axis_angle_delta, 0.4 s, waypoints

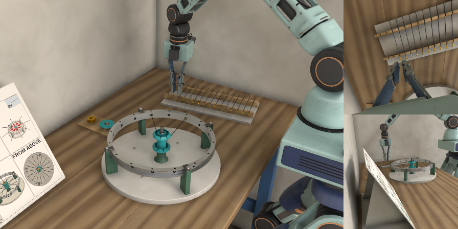R 579 -182 80, 0 0 -100, -99 -15 0, 12. Base. Camera -59 972 752, 42 -75 -51, -86 -51 3

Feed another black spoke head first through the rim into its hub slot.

position: -0.1 0.0 -3.5; rotation: -0.30 -0.22 -0.93 0.1
